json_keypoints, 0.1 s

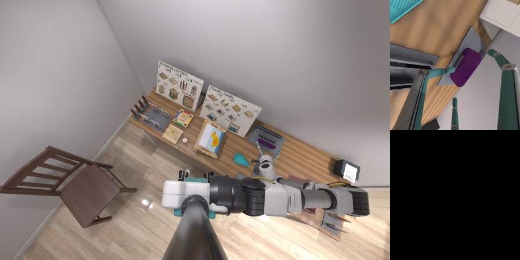R 334 -509 79, 60 -29 -74, 66 -33 67, 123, tips 0 -6 200, 86 49 198, -86 49 198. Base. Camera 27 -9 1234, 36 3 -93, 6 -100 -1
{"arm": {"points": [261.3, -473.5, 168.2, 286.4, -484.9, 31.2, 381.5, -532.2, 127.4], "thumb": [0.0, -6.2, 199.6], "index": [85.7, 49.3, 198.2], "middle": [-85.9, 49.5, 198.3]}, "base": [0.0, 0.0, 0.000]}

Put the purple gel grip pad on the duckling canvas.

{"arm": {"points": [264.9, -475.5, 162.9, 289.8, -486.9, 25.8, 385.0, -534.2, 122.1], "index": [85.9, 49.5, 198.1], "middle": [-86.2, 49.5, 197.8]}, "base": [-0.1, 0.0, 0.000]}
